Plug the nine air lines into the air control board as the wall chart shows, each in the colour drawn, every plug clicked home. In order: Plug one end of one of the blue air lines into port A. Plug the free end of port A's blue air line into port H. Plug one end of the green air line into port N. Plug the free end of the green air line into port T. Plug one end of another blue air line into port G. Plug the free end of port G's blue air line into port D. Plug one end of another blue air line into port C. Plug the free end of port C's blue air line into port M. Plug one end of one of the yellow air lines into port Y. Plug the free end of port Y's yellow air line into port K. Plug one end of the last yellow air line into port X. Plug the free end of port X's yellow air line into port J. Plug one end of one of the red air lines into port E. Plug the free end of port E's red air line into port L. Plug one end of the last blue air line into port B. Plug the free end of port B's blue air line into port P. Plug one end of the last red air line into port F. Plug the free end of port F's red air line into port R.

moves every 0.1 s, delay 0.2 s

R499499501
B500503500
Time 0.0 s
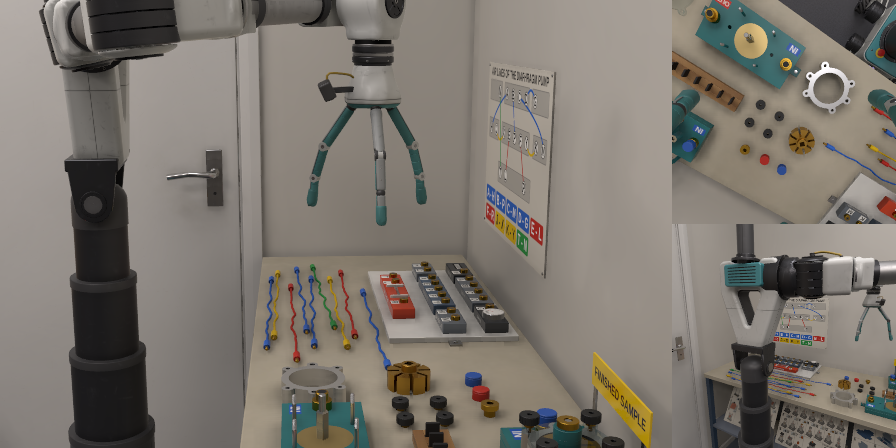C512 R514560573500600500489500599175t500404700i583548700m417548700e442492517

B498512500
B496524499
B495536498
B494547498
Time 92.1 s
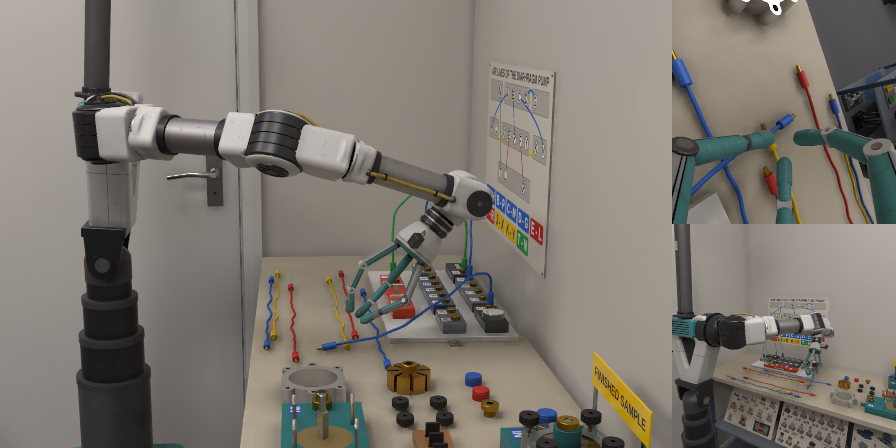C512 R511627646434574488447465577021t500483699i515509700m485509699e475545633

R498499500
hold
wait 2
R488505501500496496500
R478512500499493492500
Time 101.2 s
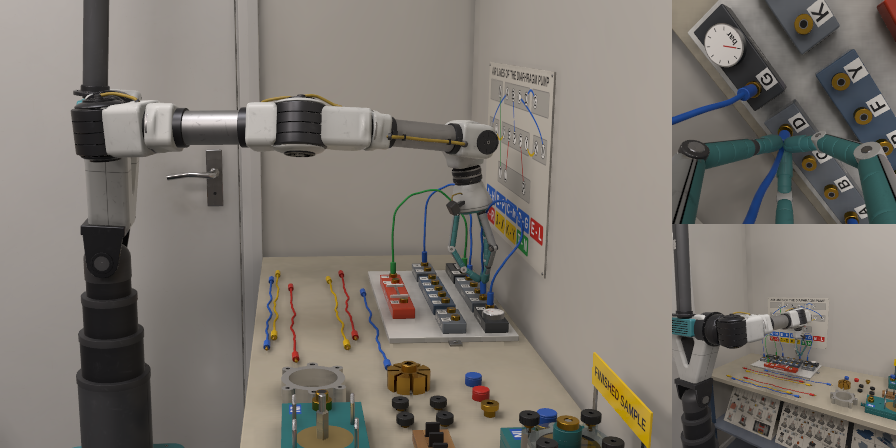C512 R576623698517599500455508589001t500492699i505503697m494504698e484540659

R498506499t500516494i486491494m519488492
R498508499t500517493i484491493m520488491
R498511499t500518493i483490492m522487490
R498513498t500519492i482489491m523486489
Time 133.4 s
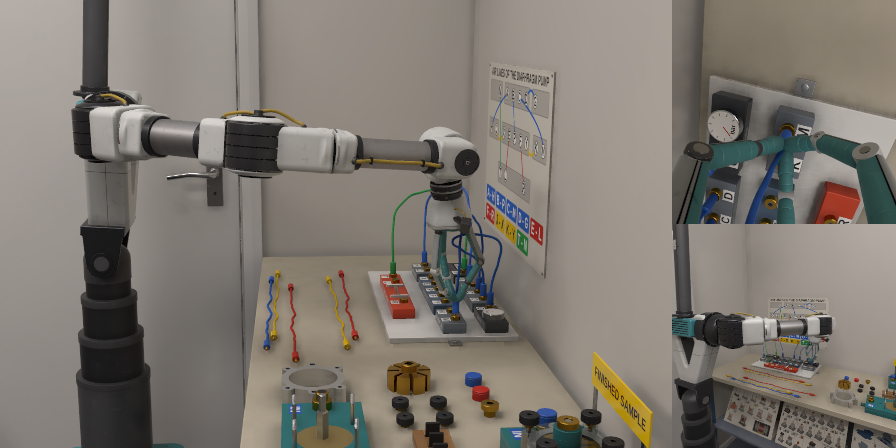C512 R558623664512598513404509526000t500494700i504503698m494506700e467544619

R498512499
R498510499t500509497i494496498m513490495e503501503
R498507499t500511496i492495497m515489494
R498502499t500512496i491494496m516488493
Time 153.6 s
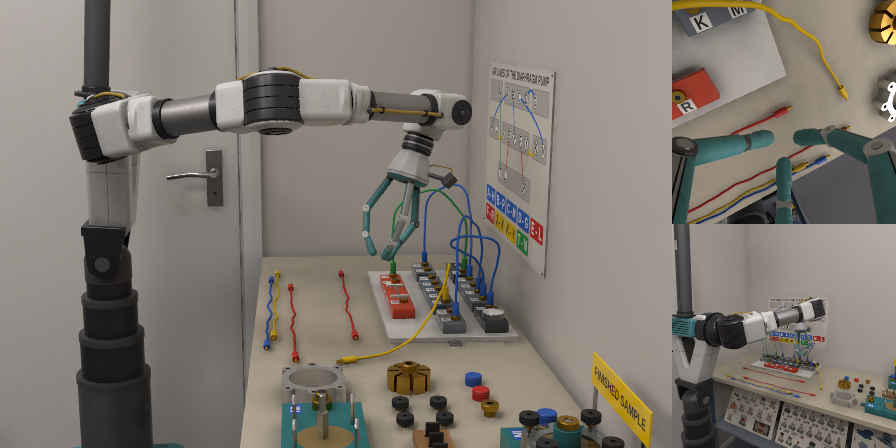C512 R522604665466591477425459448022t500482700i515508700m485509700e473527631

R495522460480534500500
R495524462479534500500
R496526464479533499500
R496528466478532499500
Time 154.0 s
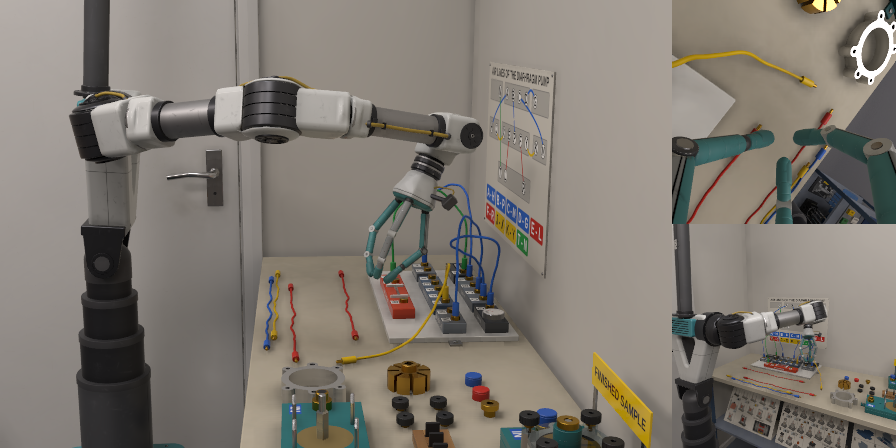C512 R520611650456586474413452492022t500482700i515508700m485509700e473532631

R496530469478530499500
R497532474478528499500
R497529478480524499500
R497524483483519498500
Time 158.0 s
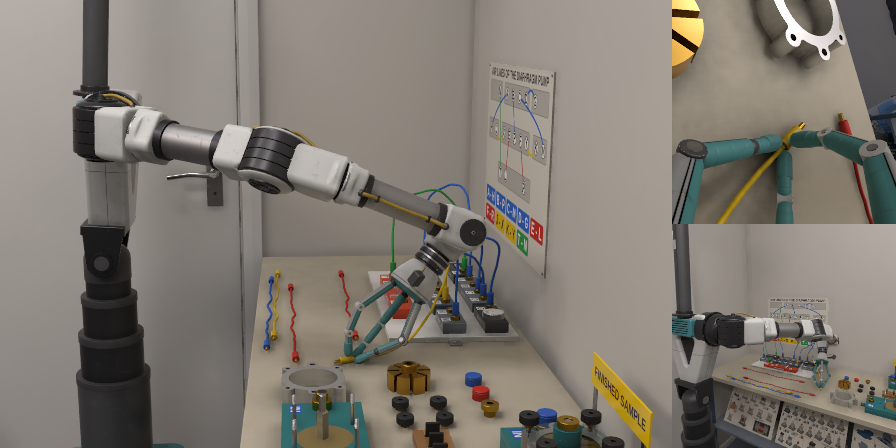C512 R510640629437574477435466569009t500490699i512506700m491505699e474551630

Rt500505500i495498500m505497500
Rt500505500i499500499m505496499
Rt500505500m501498499
Rt500506498i491495497m508494497
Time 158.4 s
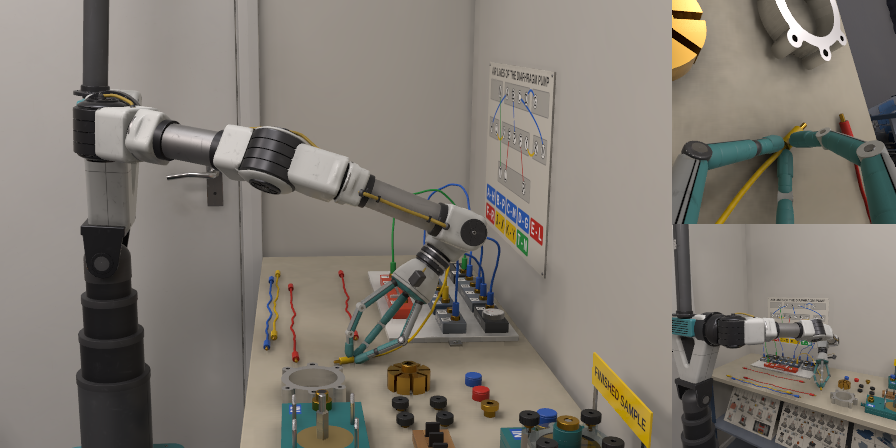C512 R510640629437574477435466569006t500494700i511506700m493506700e474551630

R498498501t500507497i488493496m511492495
R500487502
R503474505501500498500
R506459511504499494500
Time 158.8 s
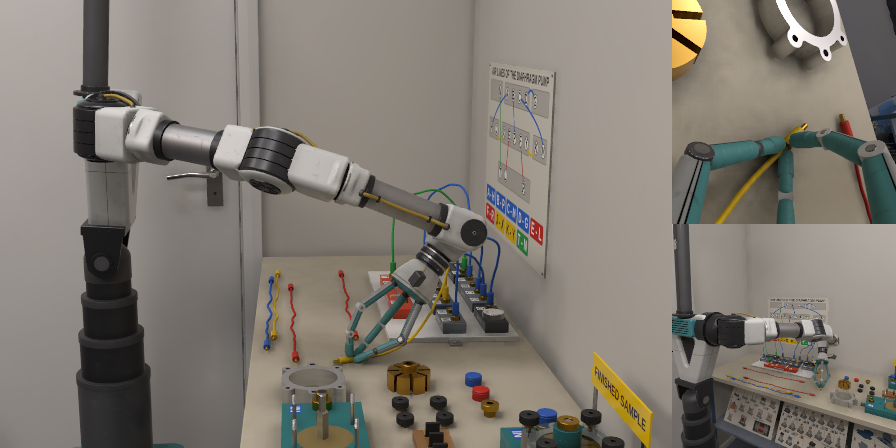C512 R510639629437574477435466568003t500495700i508505699m494506700e474551630

R506452521508499488500e485463475
R506450532514497479500m510492496
R504453542519496473500
R502456547521496468500
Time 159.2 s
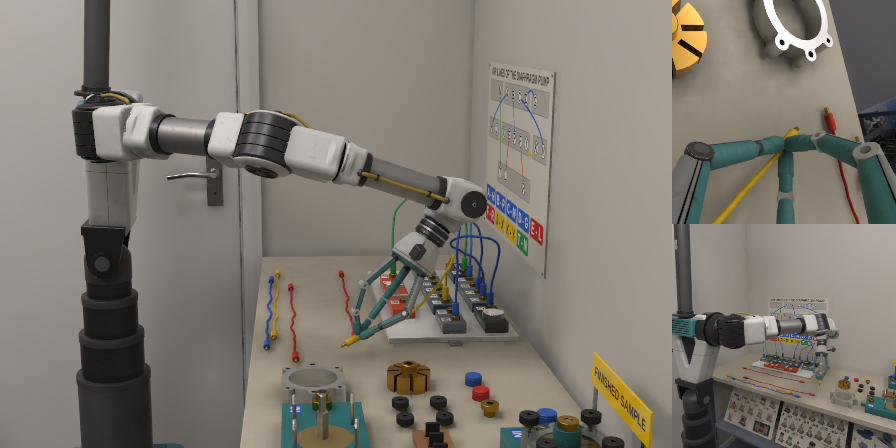C512 R514626635447583482430470565001t500495700i506503698m494506700e469539622

R501460549522495467500t500508497
R502463549522495466500
R505467548521495465500
R509472547520495465500
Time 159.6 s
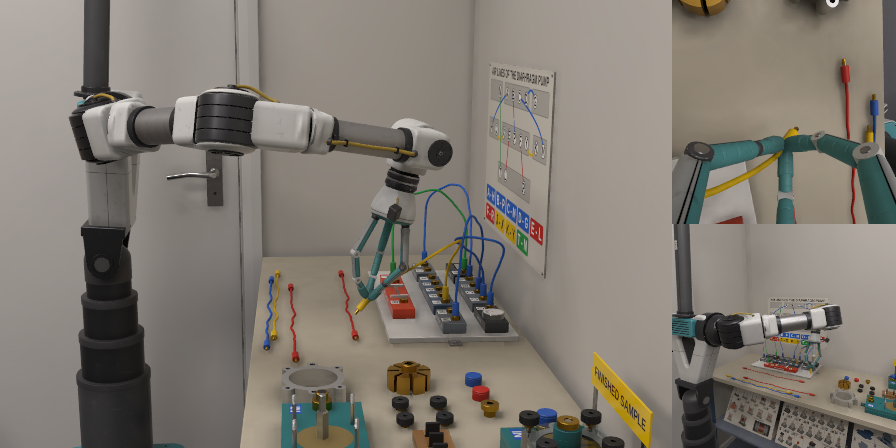C512 R517614652483599502417485554001t500495700i505503698m494505700e453532604

R517479543519495465500
R529491538518495466500
R542502530515496471500e487515490
R554510521511497479500e508513504
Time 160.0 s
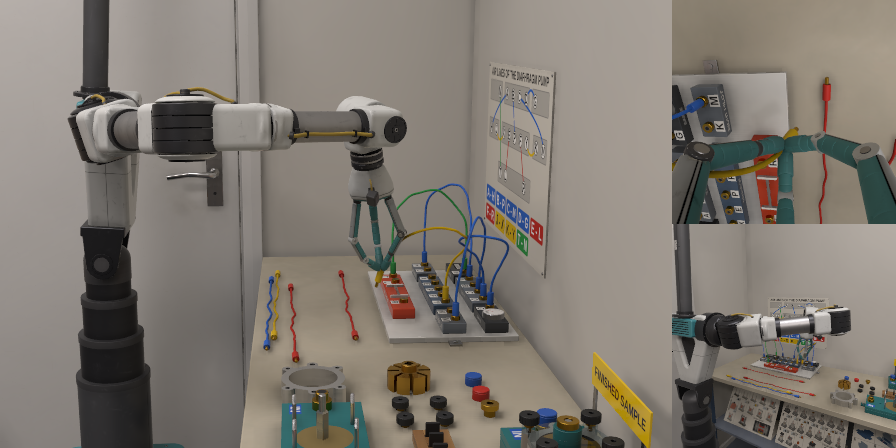C512 R525606668522594524413508548000t500495700i505504698m494505700e440535594

R559515513506498488500e522510514
R557518507e531510521
R550518504e530510522
R539518503e526511520
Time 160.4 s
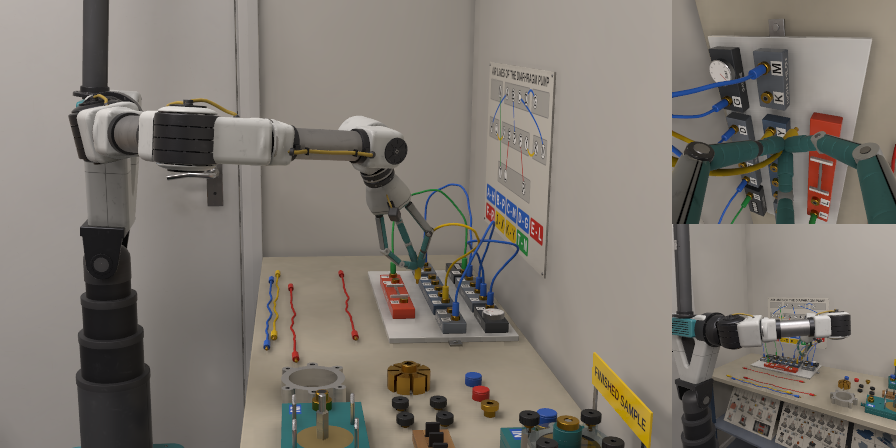C512 R545610674538586534414519547000t500495700i505504698m494505700e446538598

R527515502e517509514
R514509502
hold
R500500501500500499500
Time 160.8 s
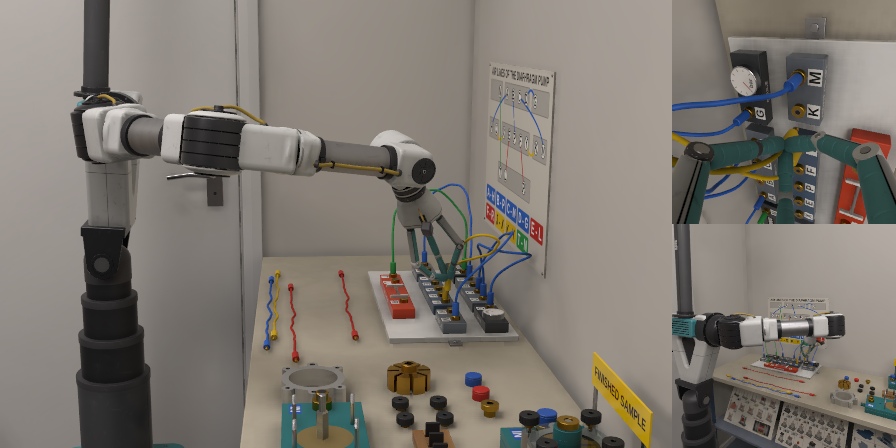C512 R556616675538586534414520547000t500495700i505504698m494505700e453540603

R499499501
hold
hold
R498503500497500499500
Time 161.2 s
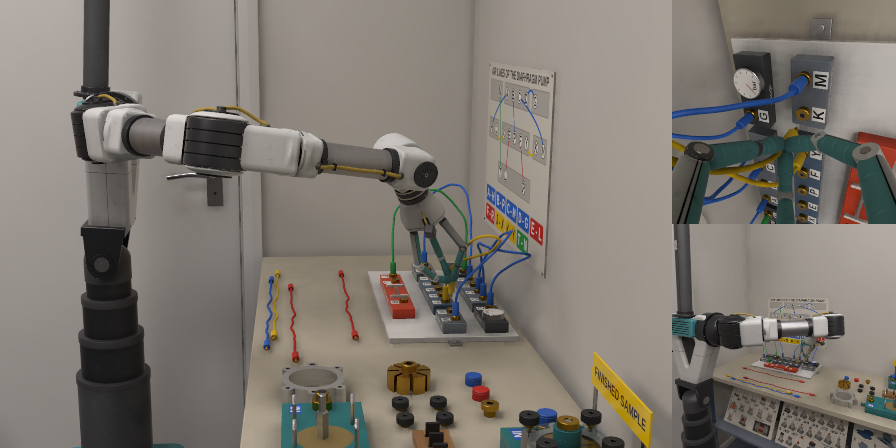C512 R557616675539586534414520547000t500495700i505504698m494505700e453541603

R498507500494500498500
R497509500492500498500
R498508500492500498500
R499506501
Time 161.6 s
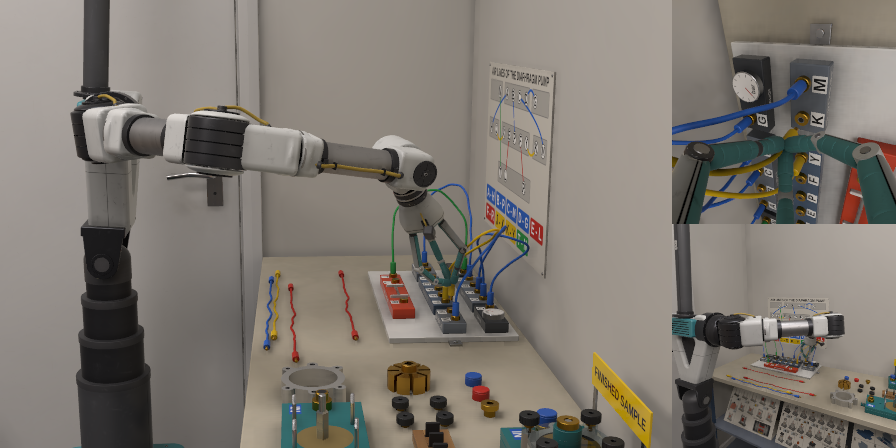C512 R556618674540586530414524546000t500495700i505504698m494506700e454540604

R499505502
R500504503
R500503503
R499504502
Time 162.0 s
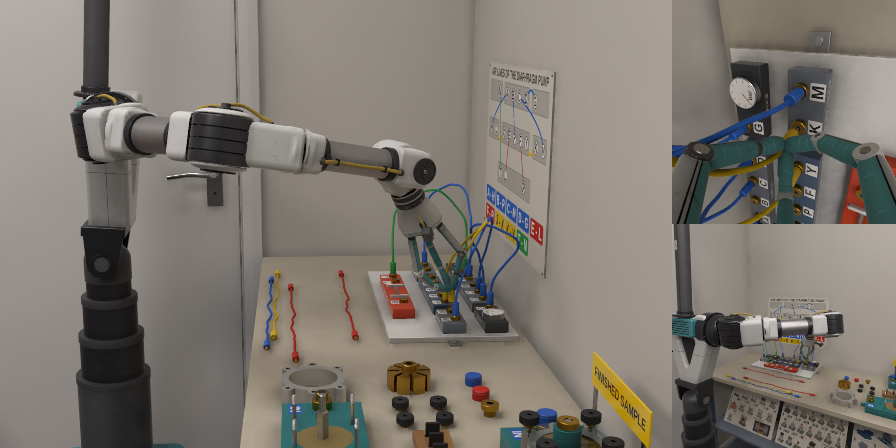C512 R557621674541587526415527545000t500495700i505504698m494506700e455540605

R498504501
R498504501
hold
hold
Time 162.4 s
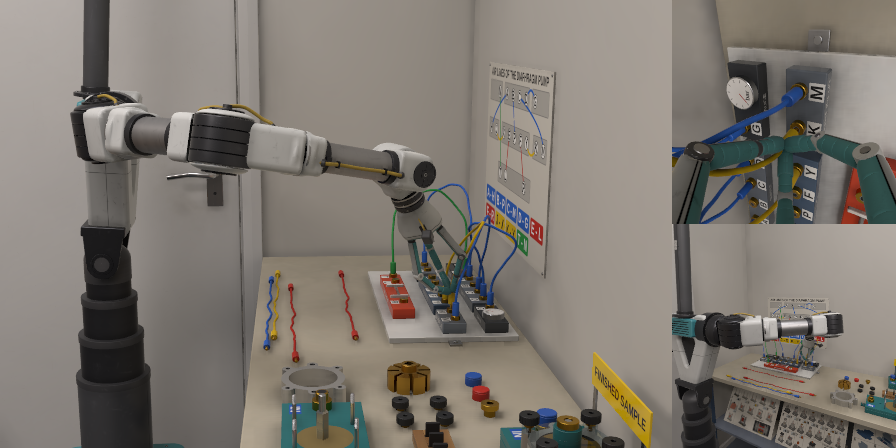C512 R557622674541587526415527545000t500495700i505503698m493505700e455540605

hold
R500502501496501506500
R502503501493502512500
R504503503490502516500
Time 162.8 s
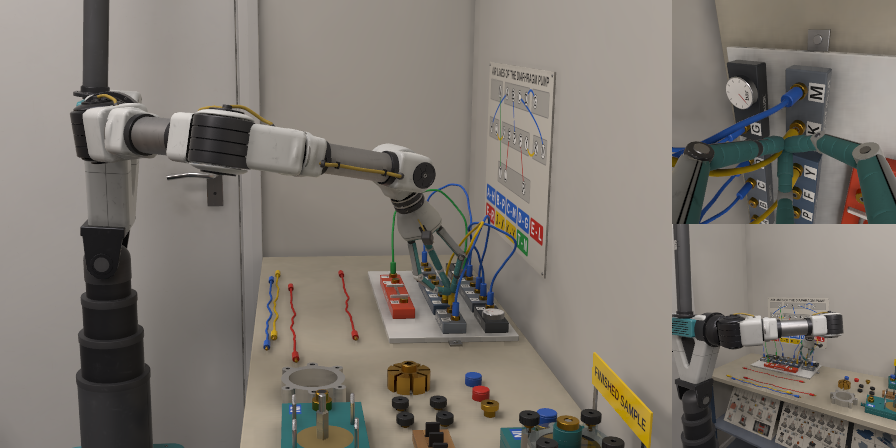C512 R556622674540588526414526545000t500495700i505503698m493505700e456540606

R504503503490502517500
R504502503489502518500
R503503503490503517500
R502503502492502513500
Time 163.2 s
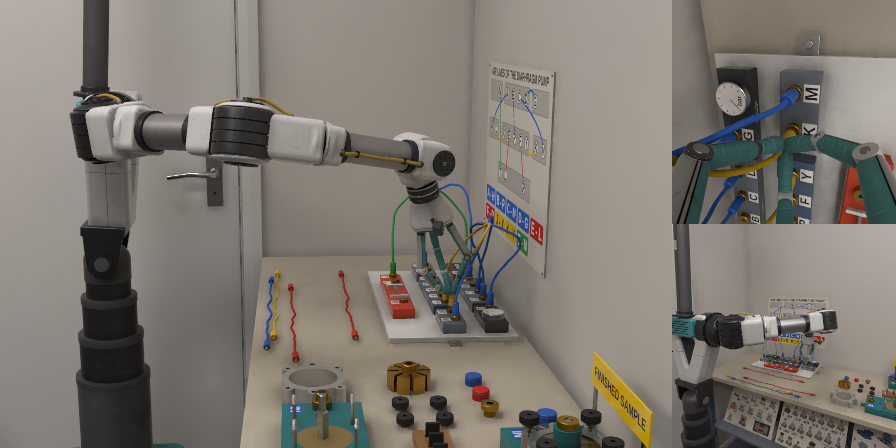C512 R557622675524596516412515545000t500495700i504503698m493505700e465537617

hold
hold
hold
hold
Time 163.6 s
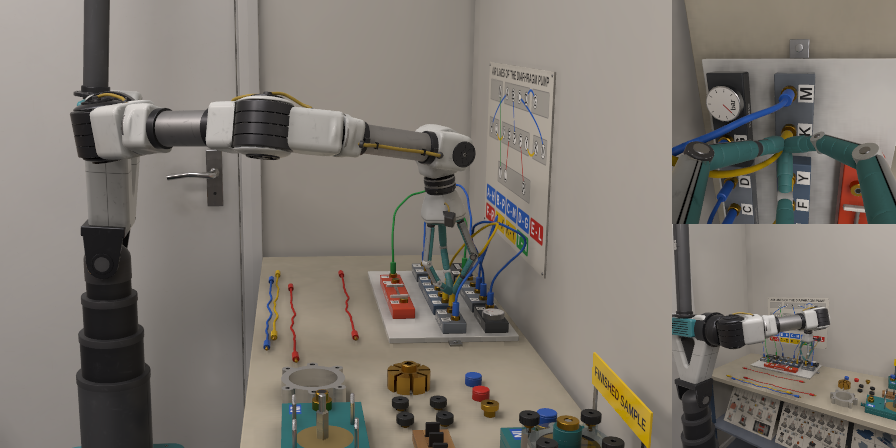C512 R558622675514599509411508546000t500495700i504503698m493505700e471537625

Ri495496498m512492495
R497504500t500509496i493495497m513491494
R496504500t500510496i492495497m514490494
R496506501t500512496i491494496m516490494
R496509500t500513495i489493495m517489493
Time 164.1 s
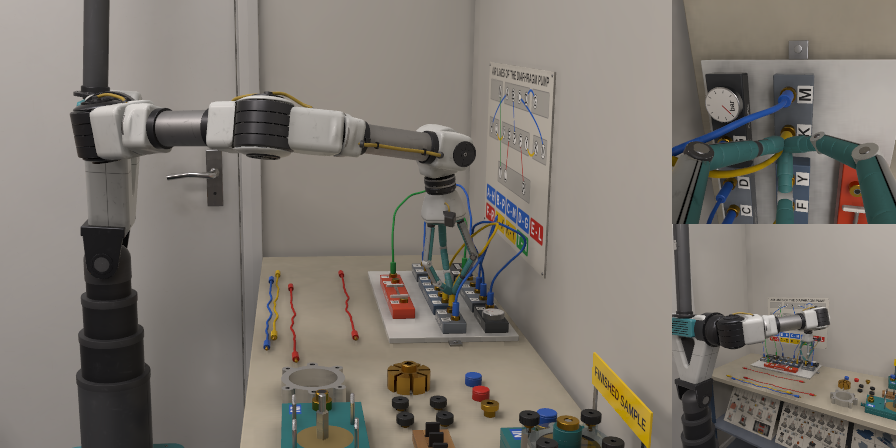C512 R557622675514599509411508545000t500494699i504503698m493505700e470536625

R497512500t500514495i488492495m518488492
R497514500t500515494i487492494m520488491
R497515499t500516494i485491493m521487490
R497515499t500517493i484490492m523486489
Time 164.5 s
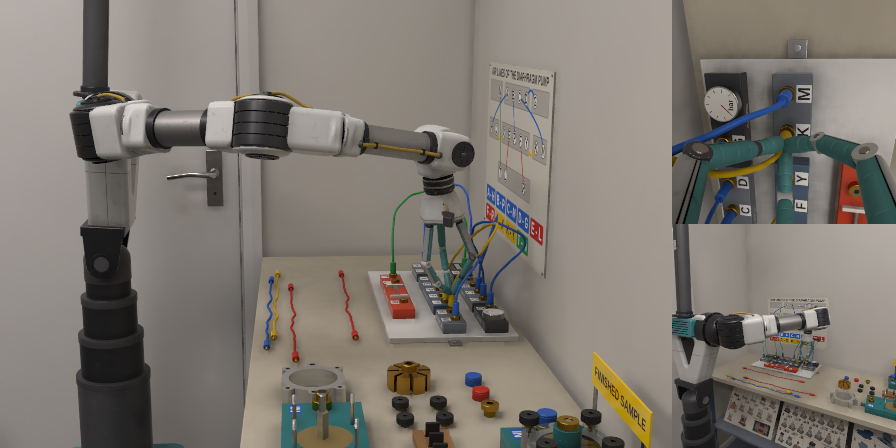C512 R557623675515599509411509546000t500495699i504503698m493505700e470537624

Rt500515494i486491494m521487491
R497508500t500510497i493495498m514491495
R498504500t500508498i496497499m511493496
R498500500
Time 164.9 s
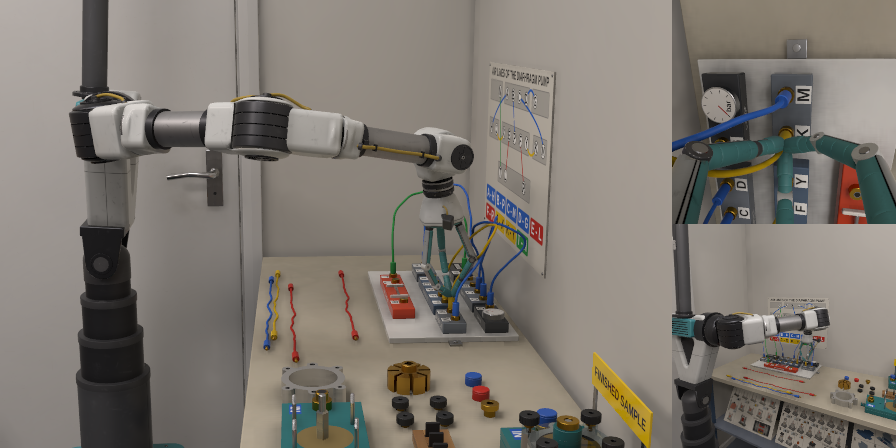C512 R557624675515599509411509546000t500494699i503503697m493505700e470537624

R498498500
R498497500t500509497i494496497m512492495
R497496500t500510496i493495496m514491494
Rt500508497i495497498m511492496
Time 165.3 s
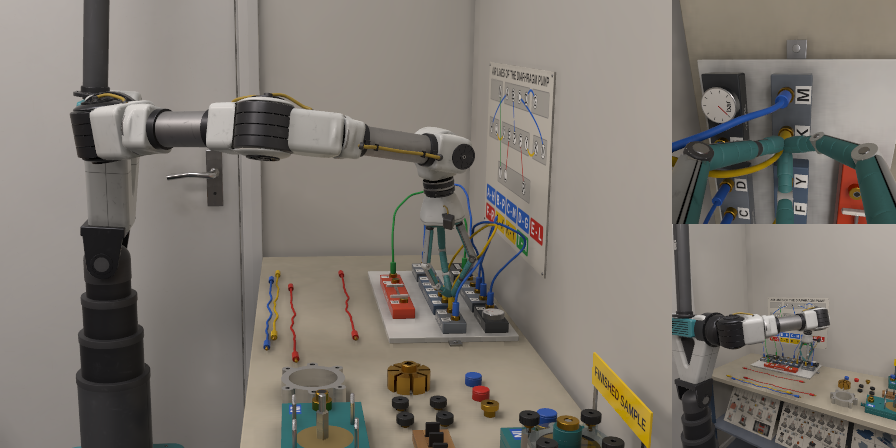C512 R557624675514599509411508545000t500495700i504503698m493505700e470537625

hold
R498498501t500509497i495496498m512492495
Rt500510496i493495497m513491494
Rt500511495i491494496m515490493
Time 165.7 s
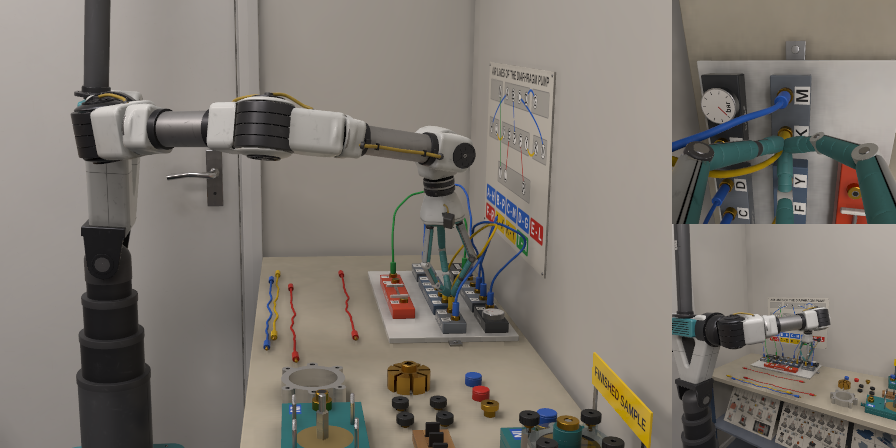C512 R557623675513599509411508545000t500494700i504503698m493505700e470537624

hold
Rt500506497i496497498m510494495
R499499501t500496499i505502500m499500498
Rt500490500i511506502m492504500
R498498500t500489500i511506502m492504500
R492494497t500491501
R485490493t500494500m498501500
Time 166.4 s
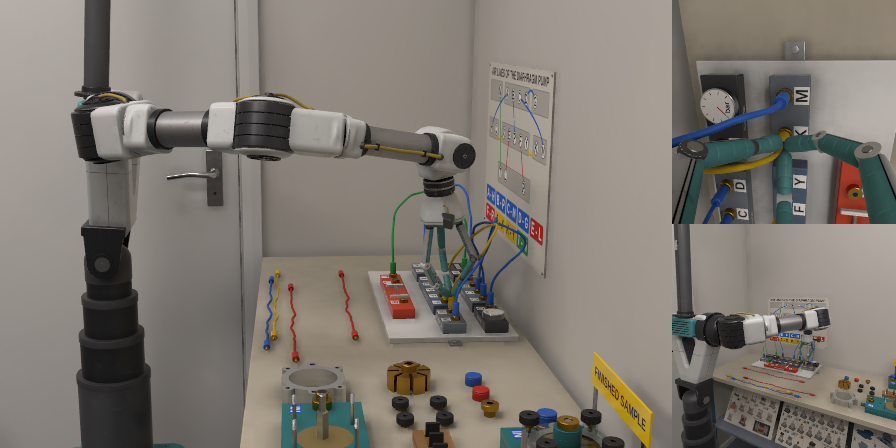C512 R557623675513599508411508545013t500487699i510506699m489507699e470537624

R474486494t500497500e485490480
R465483498
R455479508500498500500
R449477517501494500500t500502500
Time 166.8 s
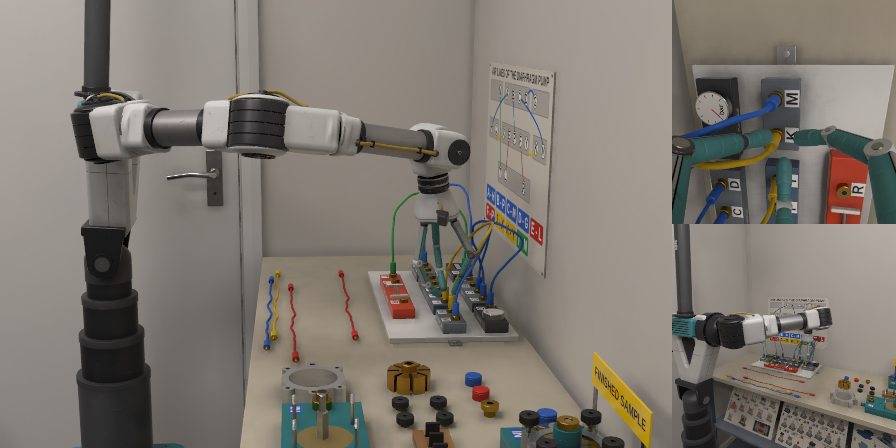C512 R552620673514599509411508546024t500480699i515509699m485509700e466533618

R447476524503483500500t500503500
R448478529505473499500
R450486536507466498500
R452496544507464497500e491508489
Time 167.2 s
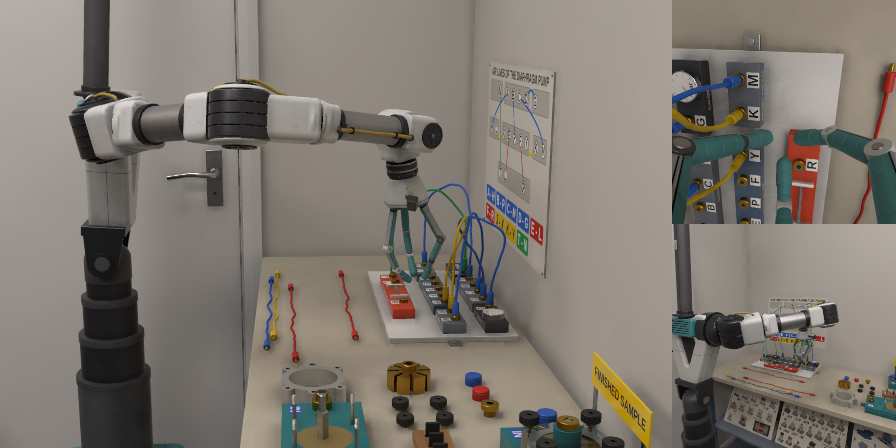C512 R535613678514598512407509535022t500482699i515509699m485509700e458530610

R454504549508463496500e495510493
R455506552508463495500e499512497
R455507552508464494500e500513498
R455507552509465492500e500514498
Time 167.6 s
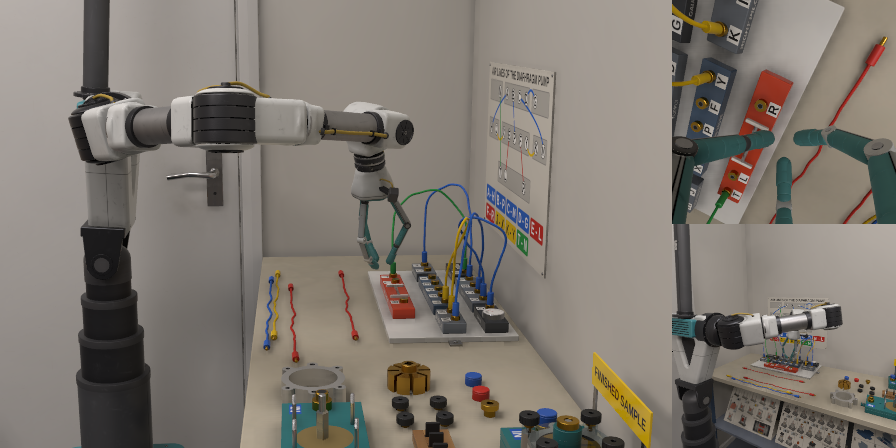C512 R519612694510596525401512495022t500483699i515509699m485509700e456533607

R455508552509465491500e502515500
R455509552510465490500e503516501
R455508552510466488500
R455509552510466487500
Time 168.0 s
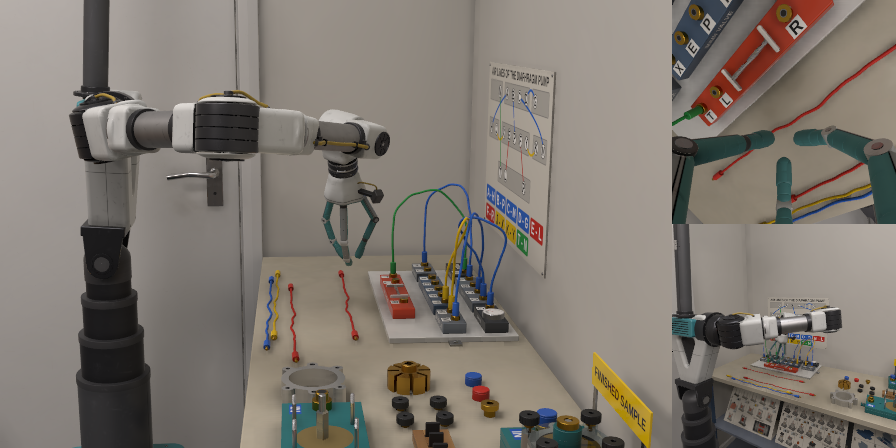C512 R504615712506593537413523457022t500483699i515509699m485509700e458537608

R455509552511467486500
R456511552511467485500
R456514551511468484500e512520514
R456517551511469483500e513522515
